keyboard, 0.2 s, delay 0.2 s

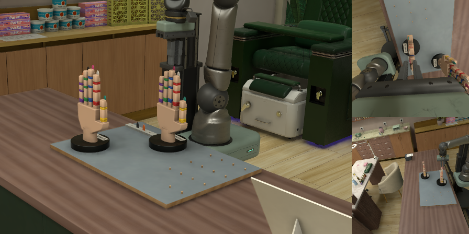R 7 376 1744, -1 100 0, -81 -1 -59, 13. Base. Camera 670, 1 30 95, 100 -3 0

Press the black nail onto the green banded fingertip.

> a5 r3 w12
